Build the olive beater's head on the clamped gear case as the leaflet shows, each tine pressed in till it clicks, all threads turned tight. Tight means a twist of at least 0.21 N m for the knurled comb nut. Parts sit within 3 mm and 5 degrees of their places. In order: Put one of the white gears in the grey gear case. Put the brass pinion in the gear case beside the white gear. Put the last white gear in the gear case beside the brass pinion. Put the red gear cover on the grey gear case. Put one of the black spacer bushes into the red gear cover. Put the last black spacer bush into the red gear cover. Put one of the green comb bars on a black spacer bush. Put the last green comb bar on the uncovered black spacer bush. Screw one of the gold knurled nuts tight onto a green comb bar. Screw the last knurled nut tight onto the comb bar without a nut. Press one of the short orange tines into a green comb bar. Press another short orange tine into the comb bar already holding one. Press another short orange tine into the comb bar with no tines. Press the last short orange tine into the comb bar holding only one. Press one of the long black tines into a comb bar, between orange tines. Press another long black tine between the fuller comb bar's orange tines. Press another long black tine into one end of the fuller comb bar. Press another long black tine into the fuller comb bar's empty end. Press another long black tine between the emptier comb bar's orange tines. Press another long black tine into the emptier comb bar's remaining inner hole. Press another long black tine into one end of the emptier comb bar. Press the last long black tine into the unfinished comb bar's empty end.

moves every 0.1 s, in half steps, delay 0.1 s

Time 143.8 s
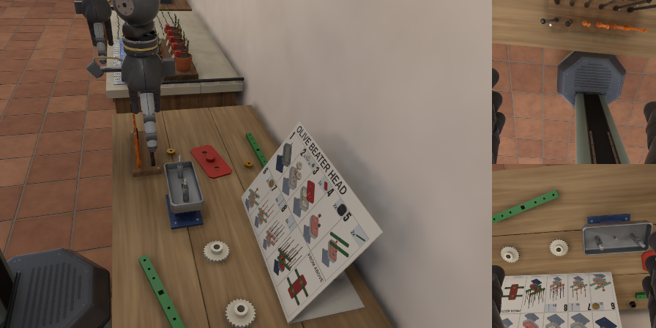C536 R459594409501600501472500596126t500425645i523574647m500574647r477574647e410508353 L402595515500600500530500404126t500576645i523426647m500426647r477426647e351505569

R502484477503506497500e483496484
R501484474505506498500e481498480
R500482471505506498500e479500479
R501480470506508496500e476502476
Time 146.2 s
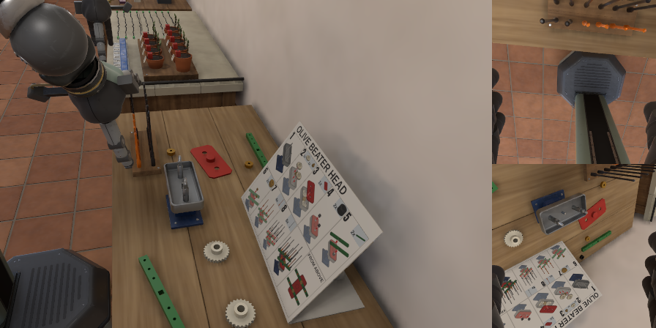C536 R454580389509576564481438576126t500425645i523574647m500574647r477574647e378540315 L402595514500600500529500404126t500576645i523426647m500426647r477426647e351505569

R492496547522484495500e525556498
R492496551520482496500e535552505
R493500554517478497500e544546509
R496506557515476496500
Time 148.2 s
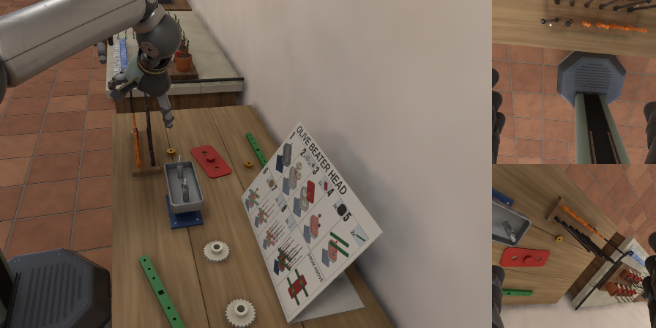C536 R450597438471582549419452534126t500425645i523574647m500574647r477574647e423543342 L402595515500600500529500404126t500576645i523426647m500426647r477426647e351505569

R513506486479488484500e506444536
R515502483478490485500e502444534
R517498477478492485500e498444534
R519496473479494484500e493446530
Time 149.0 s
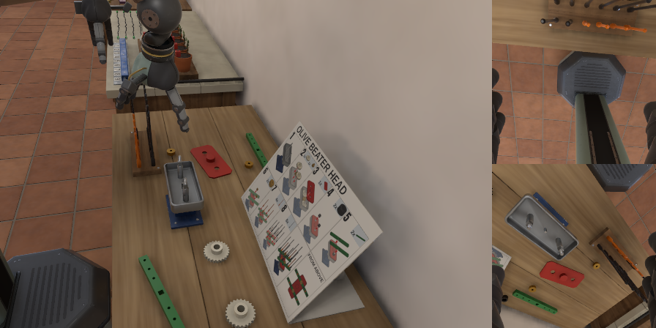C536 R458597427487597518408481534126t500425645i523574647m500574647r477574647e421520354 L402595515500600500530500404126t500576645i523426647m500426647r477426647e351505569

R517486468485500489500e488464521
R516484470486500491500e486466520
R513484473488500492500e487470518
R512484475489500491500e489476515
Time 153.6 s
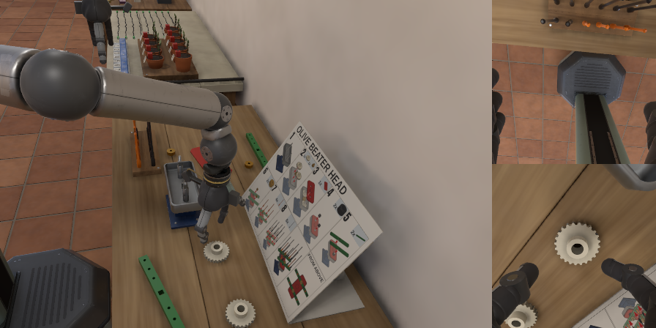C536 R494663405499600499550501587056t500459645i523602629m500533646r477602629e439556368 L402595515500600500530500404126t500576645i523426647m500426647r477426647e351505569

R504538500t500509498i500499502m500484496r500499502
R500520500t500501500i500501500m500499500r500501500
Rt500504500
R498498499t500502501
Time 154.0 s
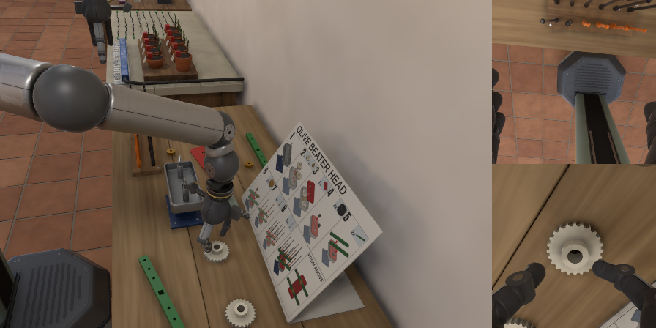C536 R496671404500600500554501584046t500464645i523603628m500528646r477603628e440562371 L402595515500600500529500404126t500576645i523426647m500426647r477426647e351505569

Rm500504501
Rt500502500
hold
R497504501500502500500t500503500m500497500
R497522501500506500500t500507500m500493500
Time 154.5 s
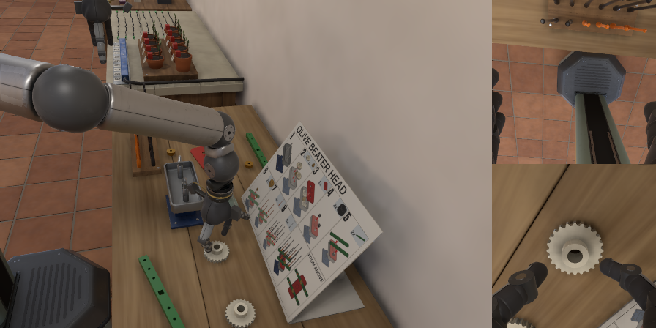C536 R496671404500600500554500584048t500466645i523602630m500531647r477602630e440562371 L402595515500600500530500404126t500576645i523426647m500426647r477426647e351505569

R499532502500508500500t500510500m500490500
R499530502t500512500m500489500
R497520501t500503499i500500499m500496499r500500499
R496510500t500507498i500498501m500491497r500498501
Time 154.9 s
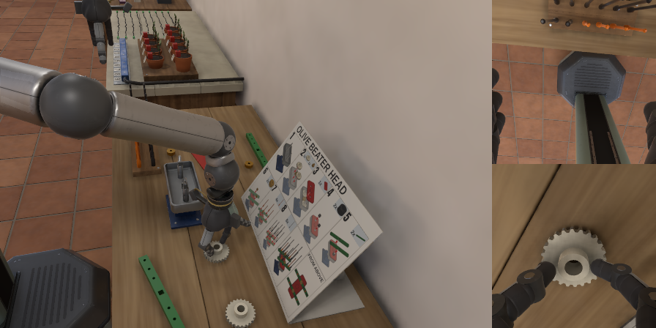C536 R496677405499600500558501582028t500475645i523602630m500522647r477602630e441566373 L402595515500600500530500404126t500576645i523426647m500426647r477426647e351505569

Rt500510497i500495504m500486495r500495504
Rt500511497i500494505m500485495r500494505
Ri500495504m500487496r500495504
Ri500496503r500496503
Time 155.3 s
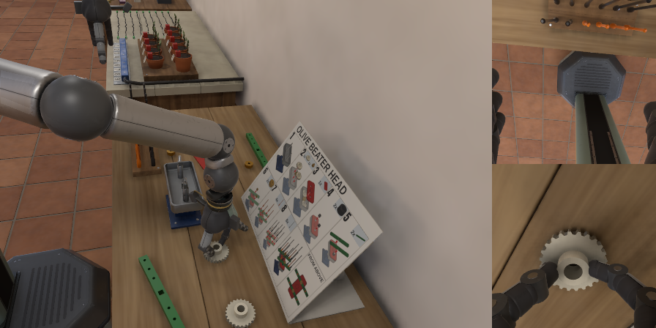C536 R496678404500600500557500582023t500478644i523594637m500519645r477594637e441567373 L402595515500600500529500404126t500576645i523426647m500426647r477426647e351505569

R499490502i500496502m500487496r500496502
R500474504i500497502r500497502
R502454514
R504432528i500495503r500495503
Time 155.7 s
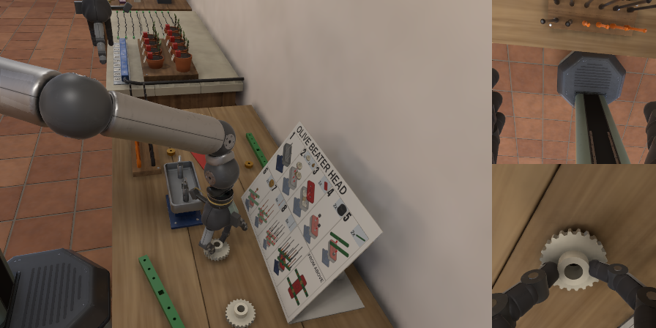C536 R496675405500600500557500582023t500478644i523589639m500519646r477589639e441566372 L402595515500600500530500404126t500576645i523426647m500426647r477426647e351505569

R506416545i500496502r500496502
R502410554500498500500e506452529
R495412559i500497501r500497501e505450531
R485416561500498500500i500496502r500496502
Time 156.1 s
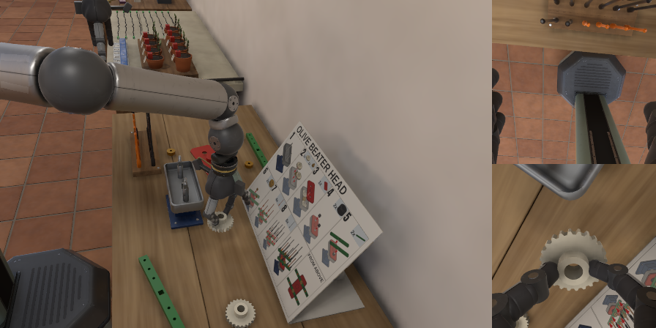C536 R498657415500600500557500582023t500478644i523585642m500519646r477585642e441557375 L402595515500600500529500404126t500576645i523426647m500426647r477426647e351505569

R475418568500498500500i500495502r500495502
R464428569499498502500i500495502r500495502
R459434574499496502500e499454539
R456442577i500497501r500497501e498448547
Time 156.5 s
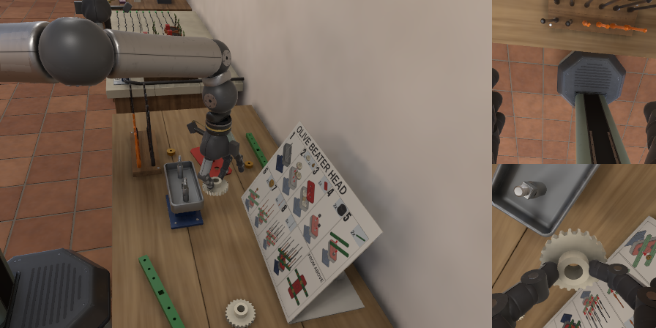C536 R492641430500600500556500583023t500478644i523580644m500519646r477580644e442548380 L402595515500600500530500404126t500576645i523426647m500426647r477426647e351505569

R454452580500498500500e496452551
R453464584500498500500e497466554
R457480579e501486555
R465498567e503502550
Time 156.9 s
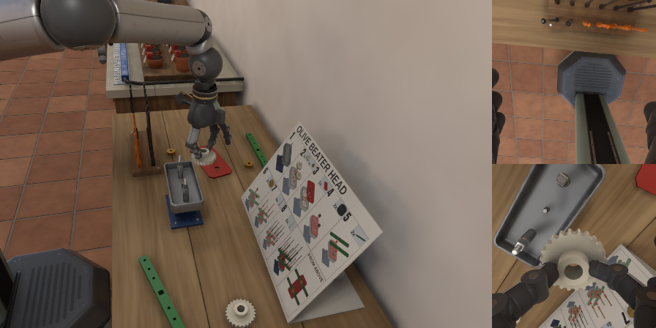C536 R483632448500600500554500584023t500478644i523578645m500519646r477578645e441538389 L402595515500600500530500404126t500576645i523426647m500426647r477426647e351505569

R474514547
R485524528
R492524512
hold
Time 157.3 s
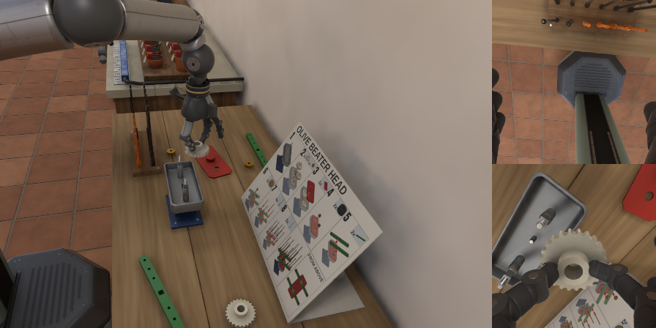C536 R478636457500600499554501584023t500478644i523578645m500519646r477578645e441539397 L402595515500600500529500404126t500576645i523426647m500426647r477426647e351505569

hold
hold
hold
R498500499
R496500498
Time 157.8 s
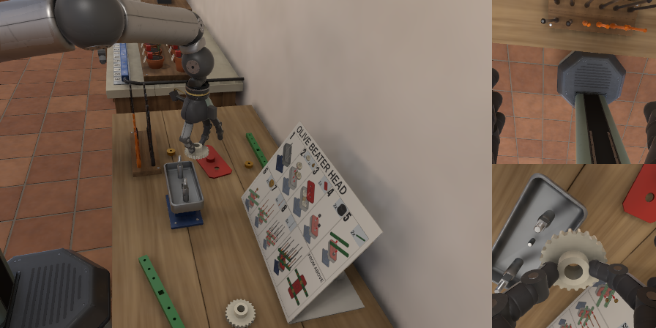C536 R478636457500600500554500584023t500478644i523578645m500519646r477578645e442540397 L402595515500600500529500404126t500576645i523426647m500426647r477426647e351505569

R485498495
R473498492
R461498489
R458498487
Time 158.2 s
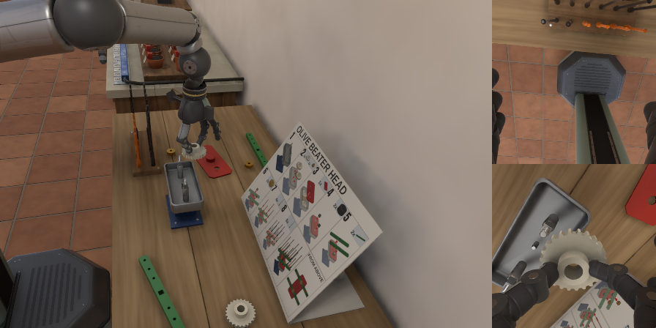C536 R475637457500600500554500584023t500478644i523578645m500519646r477578645e442540395 L402595515500600500530500404126t500576645i523426647m500426647r477426647e351505569

R461498489
R469500490
R480504495
R492508498
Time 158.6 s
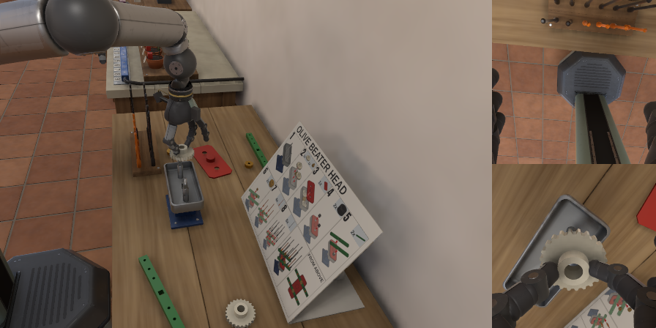C536 R467637454500600500554500584023t500478644i523578645m500519646r477578645e441540390 L402595515500600500529500404126t500576645i523426647m500426647r477426647e351505569

R498512499
R498514499
R498524499
R498532499e504514511
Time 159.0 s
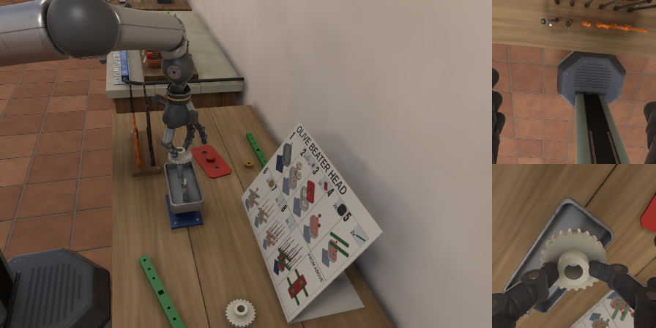C536 R467640454500600500554500584023t500478644i523578645m500519646r477578645e442542390 L402595515500600500530500404126t500576645i523426647m500426647r477426647e351505569

R498536499
R498536499
R496536498
R498534499
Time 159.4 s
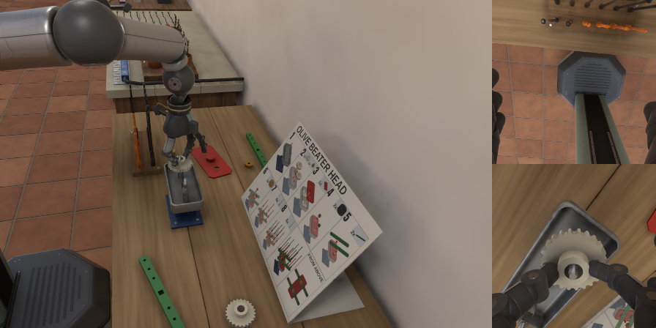C536 R467649454499600500554500584023t500478644i523578645m500519646r477578645e443547392 L402595515500600500530500404126t500576645i523426647m500426647r477426647e351505569

R498536499
R498534499
R498526499
R498514499
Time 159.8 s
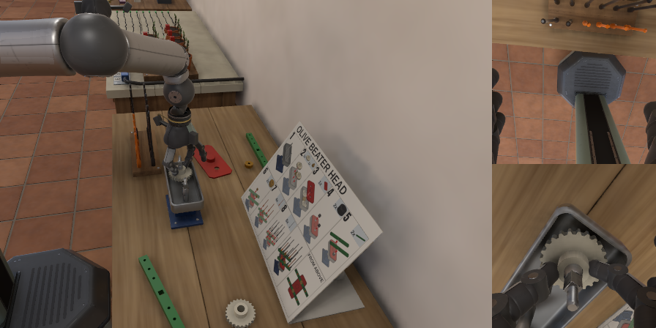C536 R466656454499600500554501584023t500478644i523578645m500519646r477578645e443550393 L402595515500600500529500404126t500576645i523426647m500426647r477426647e351505569

R498504499
hold
hold
hold
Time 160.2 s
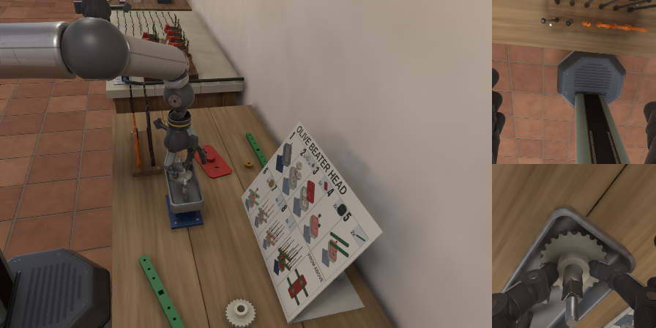C536 R467657454500600500554500584023t500478644i523578645m500519646r477578645e444552393 L402595515500600500529500404126t500576645i523426647m500426647r477426647e351505569

Rt500505499m500492498
Rt500501500m500499500
Rt500499500m500501500
hold
Rt500499500m500501500
Rt500499500m500501500
Rt500496500i500502499m500504500r500502499
Rt500496500m500505500
Rt500495500
Rm500504500
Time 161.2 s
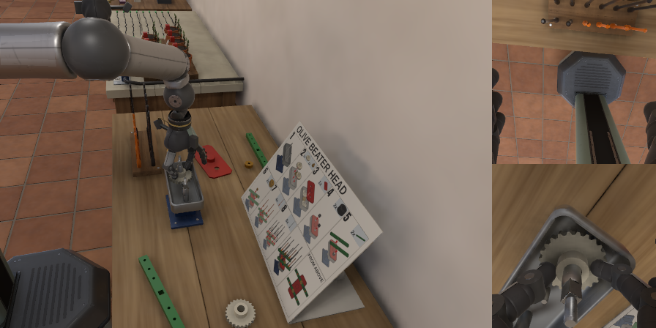C536 R467657455500600500554500584031t500475644i523579644m500523646r477579644e444552393 L402595515500600500530500404126t500576645i523426647m500426647r477426647e351505569

hold
R497496497
R497484497t500498501i500519489m500503501r500519489
R498462499t500503500i500522487m500495500r500522487
R501440494t500508499i500513492m500488498r500513492e494462493
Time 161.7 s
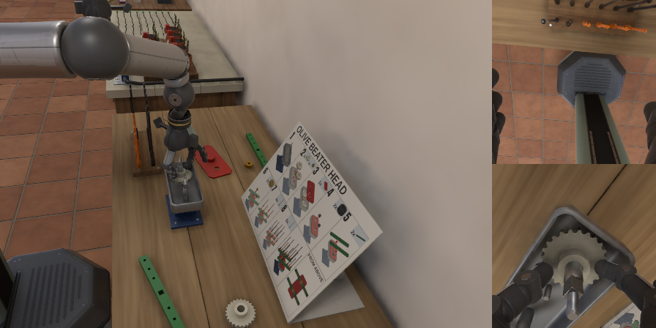C536 R467655454499600500554500584038t500471645i523588640m500527646r477588640e444551392 L402595515500600500530500404126t500576645i523426647m500426647r477426647e351505569

R505424480t500500501i500510492m500501500r500510492e490452482
R510424463t500499501m500503501
R519440445t500497501
R525464428
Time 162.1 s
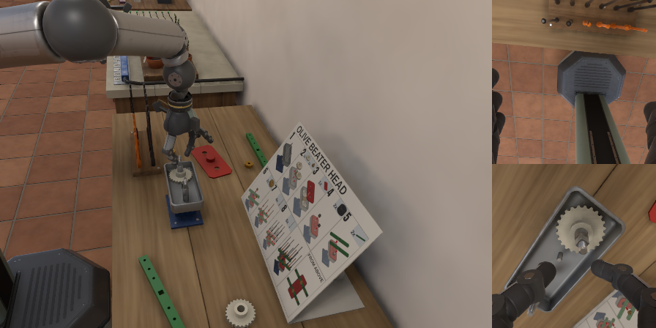C536 R469640449500600500554500584033t500474645i523601630m500524646r477601630e441542387 L402595515500600500529500404126t500576645i523426647m500426647r477426647e351505569

R530482410
R532494398e482492434
R530504393
R524512395498498499500
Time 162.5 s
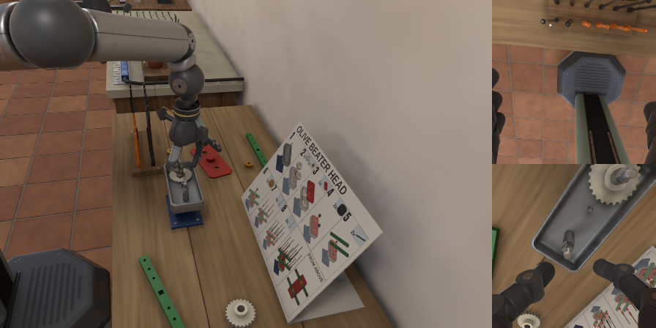C536 R475637429499600500554500584035t500473645i523602629m500525647r477602629e438539373 L402595515500600500530500404126t500576645i523426647m500426647r477426647e351505569

R522518395
R520522395
R517528396e478516448
R516532399e479514455
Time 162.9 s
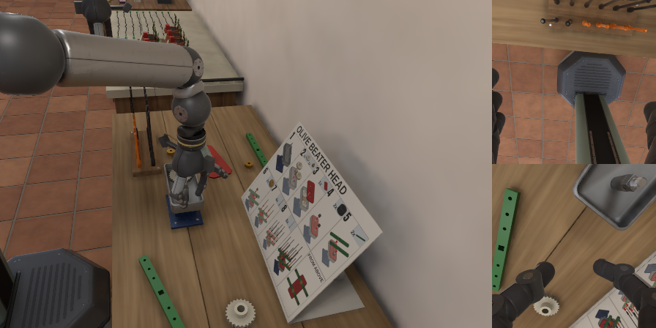C536 R480642406499600500553501585035t500473645i523602629m500525647r477602629e433542358 L402595515500600500530500404126t500576645i523426647m500426647r477426647e351505569

R516532399
R514532398e479536455
R514534398501500498500e479536460
R516534399e482534467
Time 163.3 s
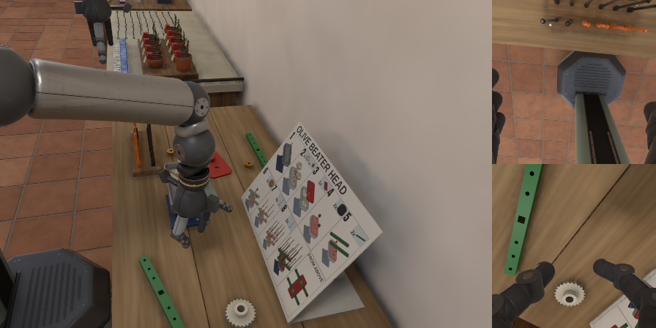C536 R484649383499600500553501585035t500473645i523602629m500525647r477602629e428547348 L402595515500600500530500404126t500576645i523426647m500426647r477426647e351505569

R517530400e484532473
R516530399
R517530400
R519530401e501530498
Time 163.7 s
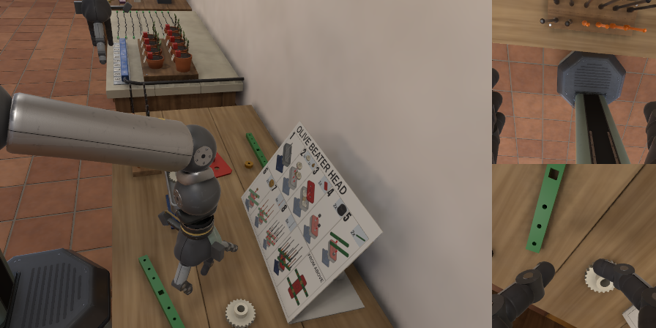C536 R488657361500600500553500585035t500473645i523602629m500525647r477602629e424554341 L402595514500600500530500404126t500576645i523426647m500426647r477426647e351505569

R519530401
R518534409
R515536423e517536521
R509538442e516540523
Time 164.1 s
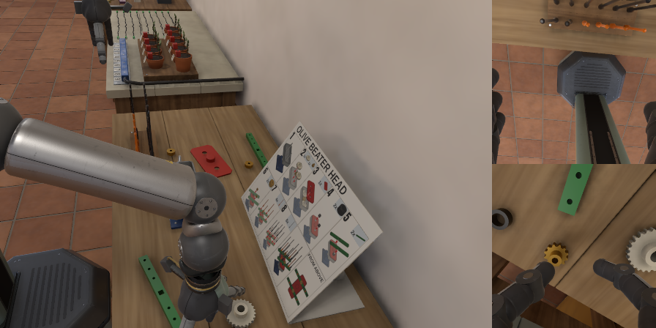C536 R493664340499600500553500585035t500473645i523602629m500525647r477602629e425560341 L402595514500600500529500404126t500576645i523426647m500426647r477426647e351505569

R504536467
R501526487
R499512497
hold
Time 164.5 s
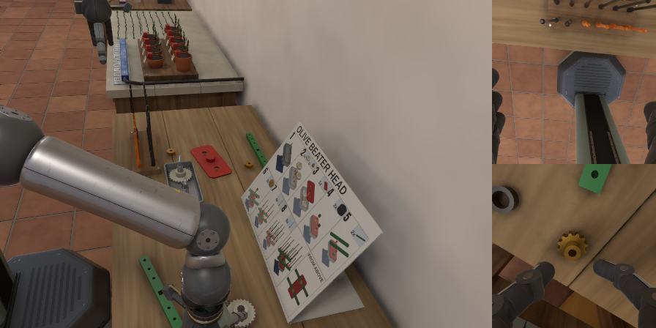C536 R494672333499600500553501585035t500473645i523602629m500525647r477602629e427567345 L402595514500600500530500404126t500576645i523426647m500426647r477426647e351505569

hold
hold
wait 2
R497494503500502500500
hold
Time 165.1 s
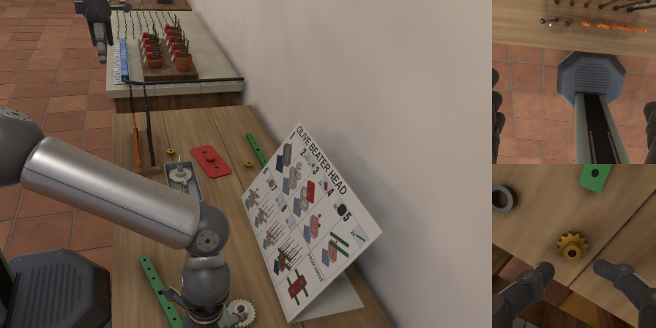C536 R494672333500600500553501585035t500473645i523602629m500525647r477602629e427567345 L402595514500600500530500404126t500576645i523426647m500426647r477426647e351505569

hold
R497498501
hold
R495504502501496498500t500504500m500497500
R489518504501492498500t500507500m500493500
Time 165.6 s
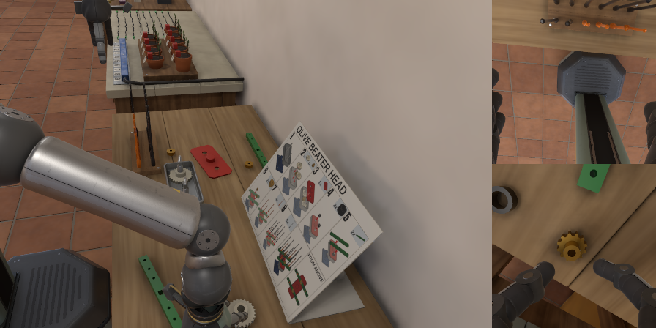C536 R494672333500600500553500585035t500473645i523602629m500525647r477602629e427567345 L402595514500600500530500404126t500576645i523426647m500426647r477426647e351505569

R488528503500490500500t500511500m500490500
R492526503t500511500m500489500
R495518502t500504499i500499501m500495499r500499501
R497506501t500501500i500501500m500499500r500501500
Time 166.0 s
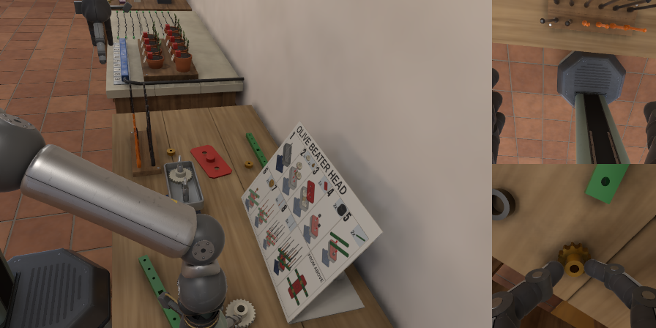C536 R493677334500600500549500587016t500482645i523602629m500516647r477602629e427569345 L402595514500600500529500404126t500576645i523426647m500426647r477426647e351505569

R497500501t500503499m500496499
Rt500507498i500497502m500491497r500497502
Rt500511496i500494505m500485494r500494505
Ri500492507m500485494r500492507
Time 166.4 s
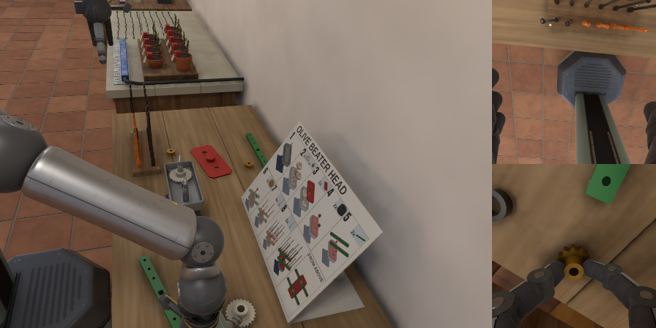C536 R493678334500600500549500587013t500484645i523600631m500515646r477600631e427570345 L402595514500600500530500404126t500576645i523426647m500426647r477426647e351505569

R497488501i500494505r500494505
R497470503i500495503r500495503
R494452517i500496503r500496503
R492438541i500497502r500497502
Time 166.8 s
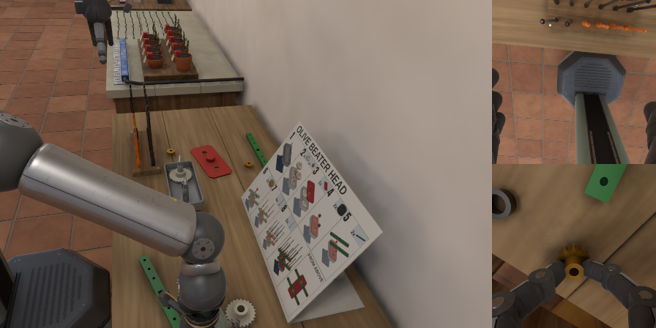C536 R493675334500600500549500587012t500484645i523591639m500514646r477591639e426569344 L402595514500600500529500404126t500576645i523426647m500426647r477426647e351505569

R488436565
R483440585500502500500
R482448597500506500500i500499500r500499500e496472494
R482452602500508500500e504476506
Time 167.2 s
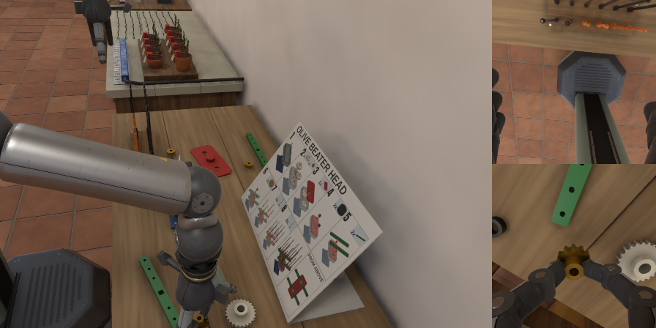C536 R490662349500600500550500587012t500484645i523589640m500514646r477589640e423561339 L402595514500600500530500404126t500576645i523426647m500426647r477426647e351505569

R482454602499508502500i500497502r500497502e512480512
R482456602499510502500i500495503r500495503e516482518
R482456602500512500500e521482527
R484452603500512500500i500498501r500498501e523470532
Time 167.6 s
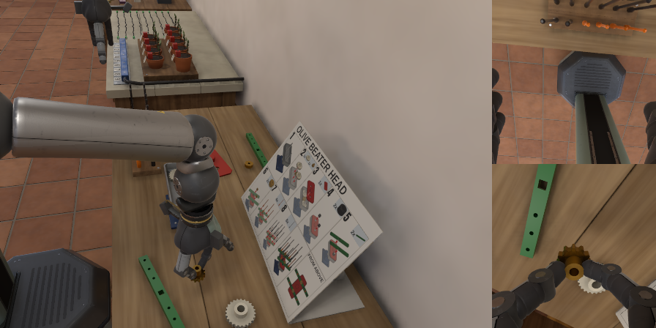C536 R487653372500600499556500583012t500484645i523585642m500514646r477585642e424556341 L402595514500600500530500404126t500576645i523426647m500426647r477426647e351505569

R484448601502512501500i500499500r500499500e527468541
R485446599501514503500e526458545
R487448600500514500500i500498501r500498501e529458553
R485452603500512500500i500497501r500497501e528456559
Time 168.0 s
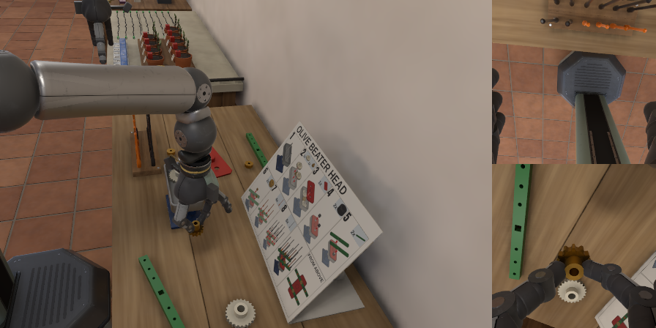C536 R484641396501600500565500576012t500484645i523583643m500514646r477583643e430547351 L402595514500600500530500404126t500576645i523426647m500426647r477426647e351505569

R483460604502512501500e528464564
R483468604500514500500e528476568
R479478607500514500500i500497501r500497501e527474576
R477486608500512500500e525478580
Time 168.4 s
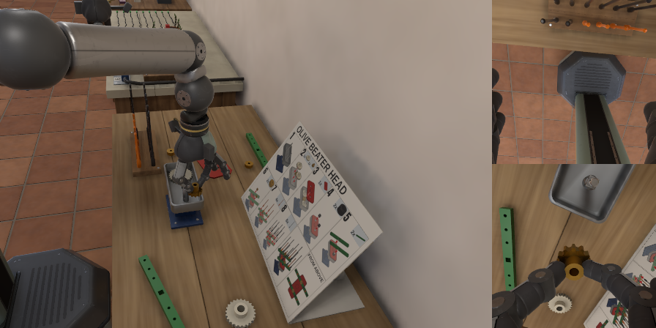C536 R481635416501600500572500570012t500484645i523580644m500514646r477580644e434541361 L402595515500600500529500404126t500576645i523426647m500426647r477426647e351505569

R477494606500510500500e524492577
R476506599502510501500e524506577
R480522586502508501500
R485542561502506501500
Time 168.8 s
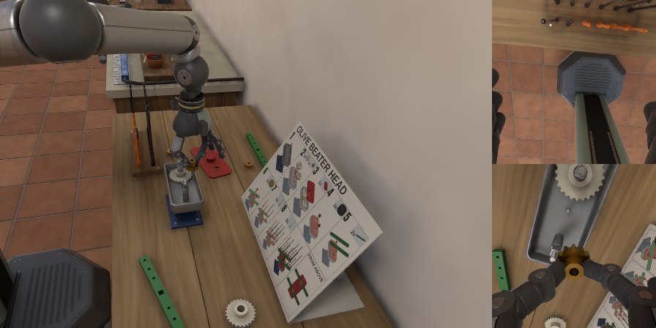C536 R476635439500600500577500564012t500484645i523578645m500514646r477578645e439539377 L402595515500600500530500404126t500576645i523426647m500426647r477426647e351505569

R490550537500506500500
R494546517
R496532505
hold
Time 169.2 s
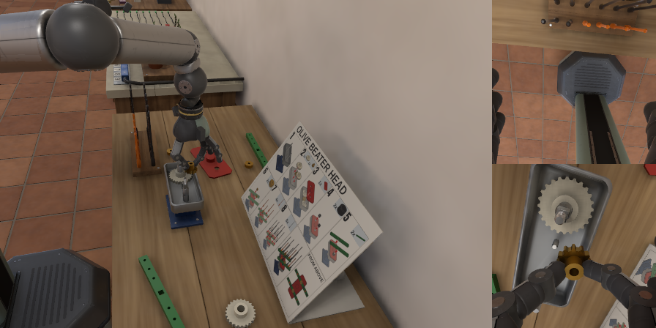C536 R475645446500600499579501561012t500484645i523578645m500514646r477578645e442545386 L402595515500600500529500404126t500576645i523426647m500426647r477426647e351505569

R498500499
hold
hold
hold
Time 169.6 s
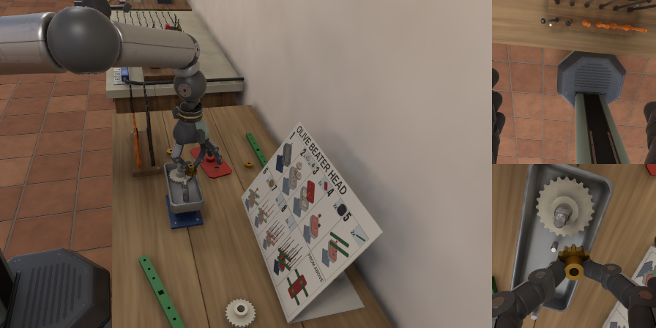C536 R475646446500600500579500561012t500484645i523578645m500514646r477578645e442546386 L402595515500600500530500404126t500576645i523426647m500426647r477426647e351505569

hold
R497498497
hold
R499498497
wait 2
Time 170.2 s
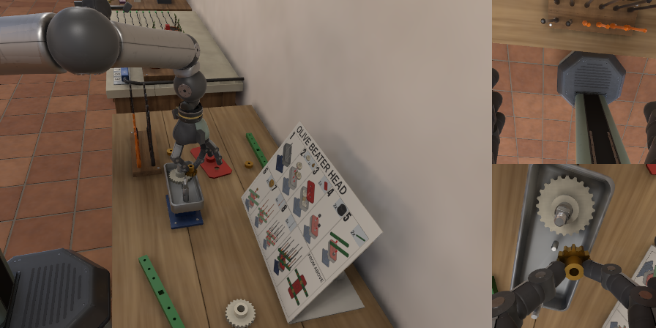C536 R475646446500600500579500561012t500484645i523578645m500514646r477578645e442546386 L402595515500600500530500404126t500576645i523426647m500426647r477426647e351505569

R483502490
R471508482
R473516481
R482524487
